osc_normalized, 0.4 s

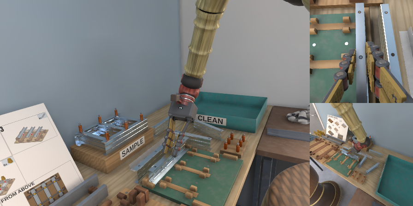R 383 -407 56, 23 61 -75, 93 -36 0, 18. Base. Camera 271 231 431, 23 -93 -30, -97 -22 -7

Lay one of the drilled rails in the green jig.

[0.002, -0.002, -0.002, 0.000, 0.000, 0.000, 0.54, 0.000, 0.000, 0.000]
